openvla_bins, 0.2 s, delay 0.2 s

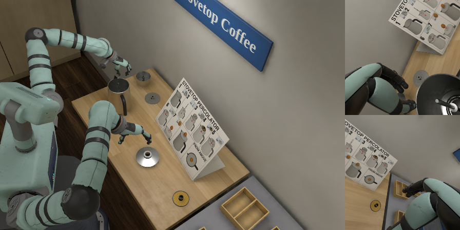R -137 93 1146, -7 63 77, 99 -6 14, 81, tips 13 -10 103, 18 89 104, 3 90 105. L -259 -216 1669, -9 60 80, -98 8 -17, 24, tips 12 -21 105, 17 -57 105, 4 -58 105. Base. Camera 1390, 7 -63 -77

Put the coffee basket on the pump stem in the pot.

128 128 128 128 128 128 255 128 128 128 128 128 128 128 128 128 143 116 156 129 111 106 76 128 128 128 128 128 128 128 128 128 128 128 128
